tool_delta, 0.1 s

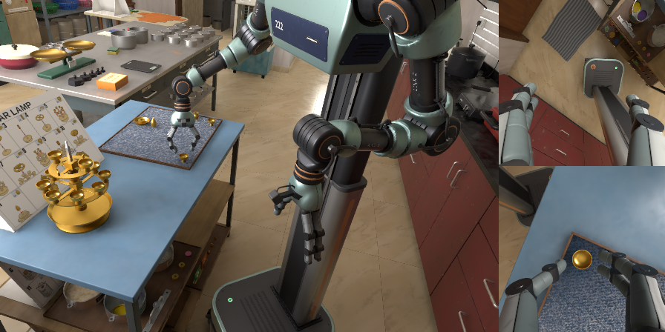R -186 675 1110, 5 98 -21, -97 0 -25, 45, tips 0 -32 145, 12 31 146, -12 30 147. L 153 510 529, 0 100 0, -43 0 90, 126, tips 0 75 145, 12 -74 147, -12 -74 147. Base. Camera 1526, 6 55 83, 99 -10 0

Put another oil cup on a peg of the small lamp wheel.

R494498515500500499490t500505500i500496500m500495500 L500500500 B500500500
